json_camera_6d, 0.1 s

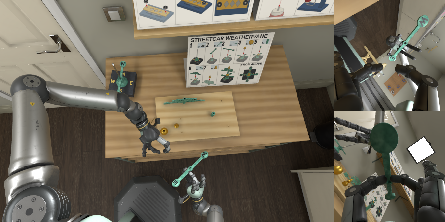R 98 271 919, -29 -88 -39, 44 24 -87, 5, tips 0 -14 129, 23 80 144, 0 9 130, -23 78 145. L -18 186 906, 51 80 32, 71 -18 -68, 24, tips 0 22 129, 23 -103 129, 0 -20 131, -23 -103 129. Base. Camera 1960, -1 -29 -96
{"right": {"position": [0.098, 0.271, 0.919], "rotation": [-0.850, 0.422, -0.315, 0.439, 0.236, -0.867], "gripper": 0.005, "thumb": [0.000, -0.014, 0.129], "index": [0.023, 0.080, 0.144], "middle": [0.000, 0.009, 0.130], "ring": [-0.023, 0.078, 0.145]}, "left": {"position": [-0.018, 0.186, 0.906], "rotation": [0.486, -0.575, 0.658, 0.713, -0.175, -0.679], "gripper": 0.024, "thumb": [0.000, 0.022, 0.129], "index": [0.023, -0.103, 0.129], "middle": [0.000, -0.020, 0.131], "ring": [-0.023, -0.103, 0.129]}, "base": [0.000, 0.000, 0.000]}

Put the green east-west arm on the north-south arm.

{"right": {"position": [0.098, 0.271, 0.920], "rotation": [-0.849, 0.424, -0.315, 0.439, 0.235, -0.867], "gripper": 0.000, "thumb": [0.000, 0.000, 0.120], "index": [0.023, 0.080, 0.145], "middle": [0.000, -0.010, 0.117], "ring": [-0.023, 0.078, 0.145]}, "left": {"position": [0.040, 0.192, 0.903], "rotation": [0.686, -0.527, 0.502, 0.604, 0.026, -0.797], "gripper": 0.024, "thumb": [0.000, 0.022, 0.129], "index": [0.023, -0.103, 0.129], "middle": [0.000, -0.021, 0.131], "ring": [-0.023, -0.103, 0.130]}, "base": [0.000, 0.000, 0.000]}
